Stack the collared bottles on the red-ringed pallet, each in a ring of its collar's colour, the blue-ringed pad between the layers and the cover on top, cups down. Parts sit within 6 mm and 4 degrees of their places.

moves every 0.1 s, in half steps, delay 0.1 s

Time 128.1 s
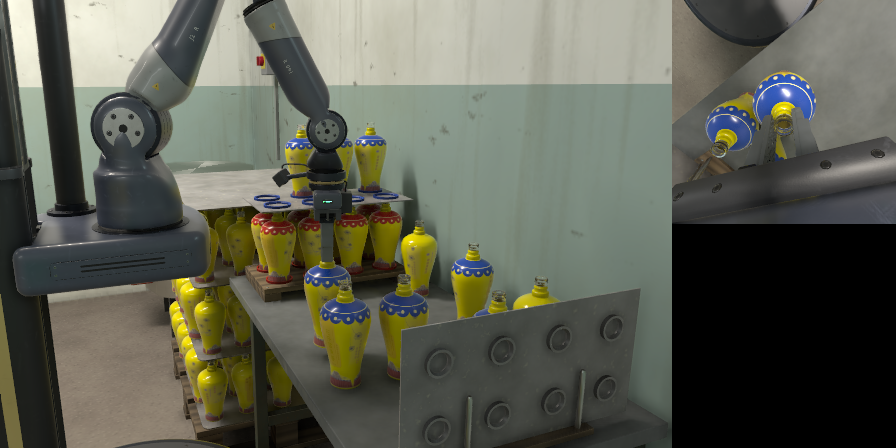C514 R498574504500600500494500600020e459437502

R487398532500488500500
R485400541500486500500
R482408551500482500500
R478416558500476500500
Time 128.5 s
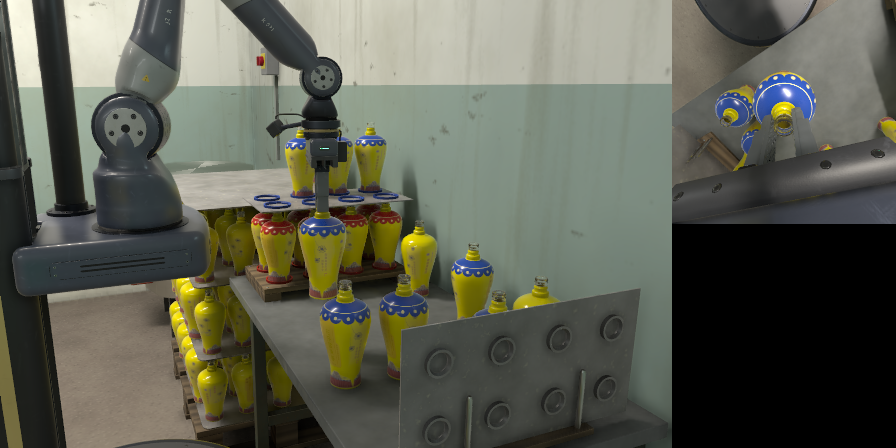C514 R495552512501600499484501599020e437429503

R474424567500472500500
R471434577502470501500
R469442585502468501500
R468448589502466501500
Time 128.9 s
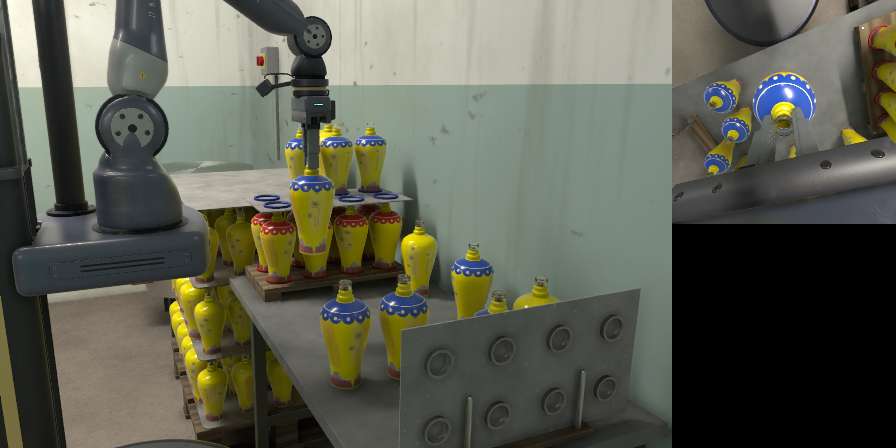C514 R490536528500600500464501593020e425427503

R467458593500466500500
R466466596500464500500
R466472596502464501500
R466474596502466501500
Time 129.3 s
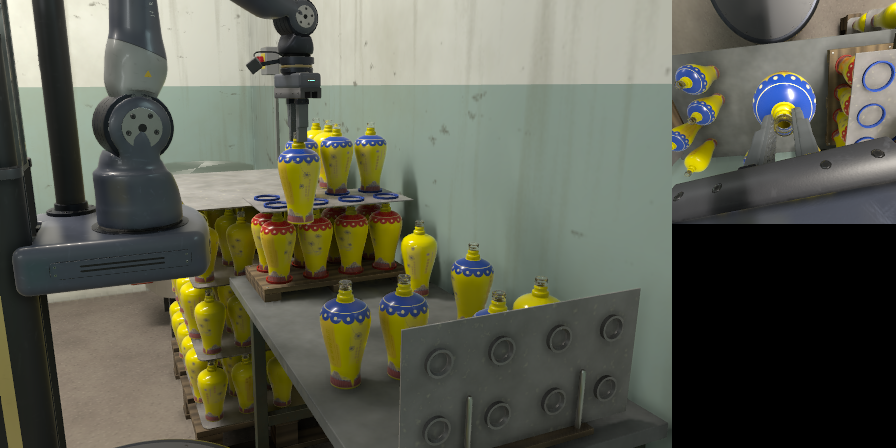C514 R482527548501600499441501581020e423427505

R465474600502468501500
R465476600502468501500
R465478598500470500500
R463478598500474500500
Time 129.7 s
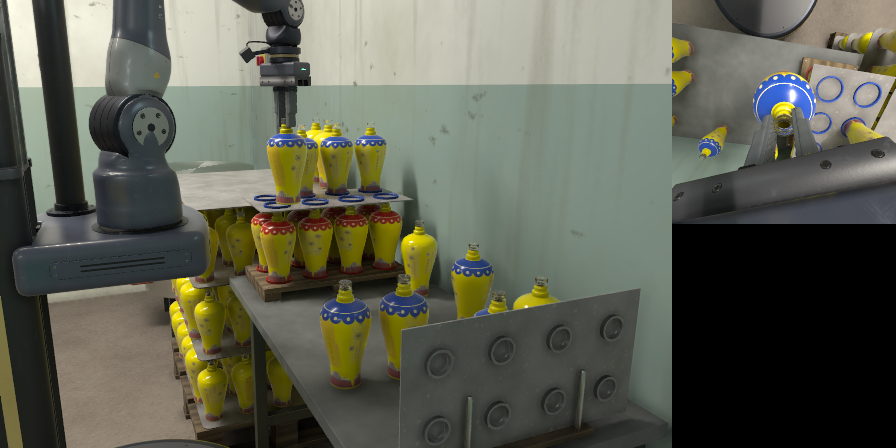C514 R475521570501600500423501564020e425428512

R462480602502474501500
R465484600502476501500
R465490600502478501500
R463496598502480501500
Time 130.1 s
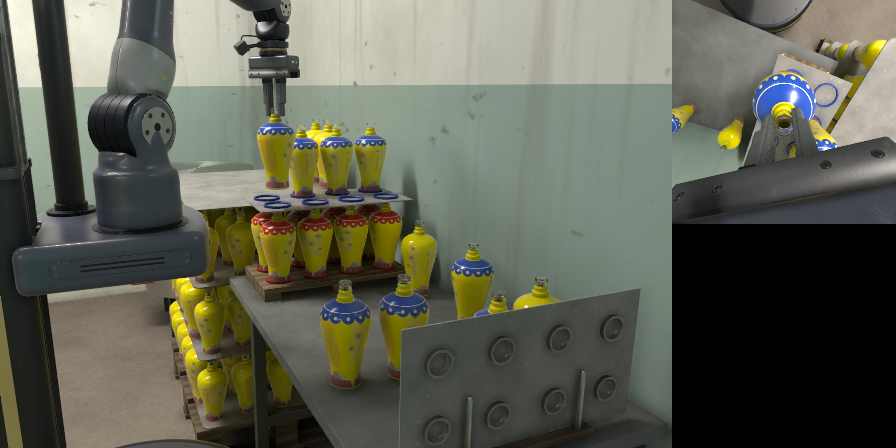C514 R467518592501600500413501548020e428431524

R465508592500480500500
R469526585500484500500
R478536560502490501500
R488534530502494501500
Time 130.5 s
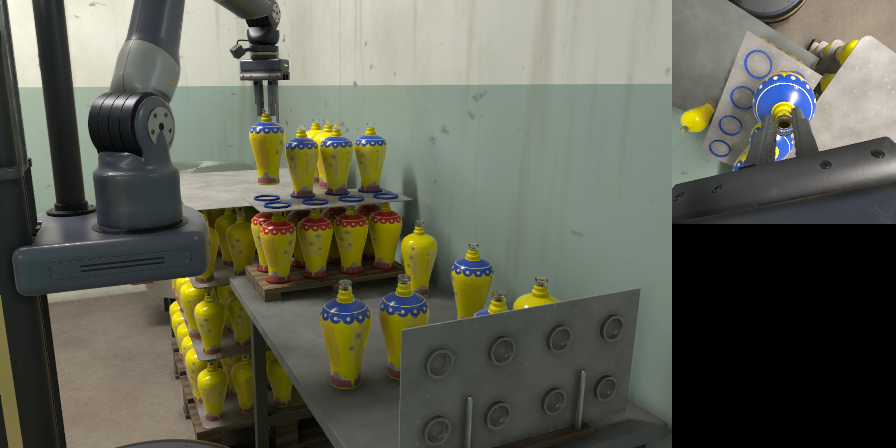C514 R460521612501600500407501537020e430436538

R496522507
R501508498
hold
R501498498
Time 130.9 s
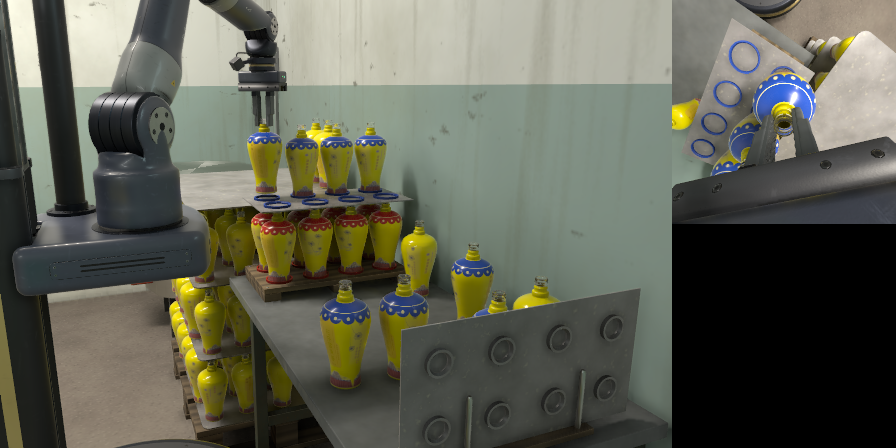C514 R459526614501600500406500535020e431437540

hold
hold
hold
R501496496
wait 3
R499508496
